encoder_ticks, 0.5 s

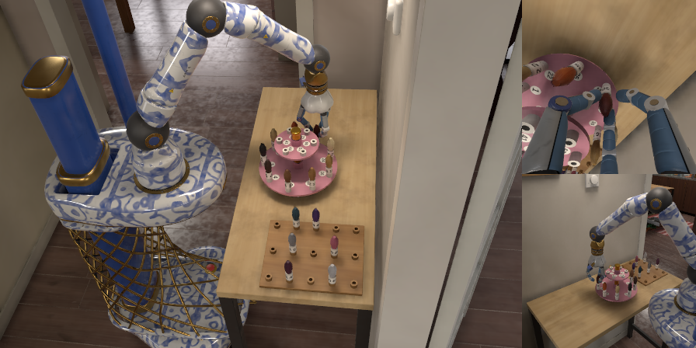R joints -34 32 -9 100 7 48 20, 484 214 929, 0 1 -100, 100 2 0, 27, tips 0 -21 147, 18 10 146, -19 11 147. Torso joints 540. Base. Camera 601 -1028 2070, -16 67 -73, 99 15 -9
1664,2411,1942,3185,2126,2598,2277,27,0,-21,147,18,10,146,-19,11,147,540,0,0,2048

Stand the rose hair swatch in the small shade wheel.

1680,2359,1941,3171,2112,2664,2246,27,0,-22,147,18,10,146,-19,11,147,540,0,0,2048
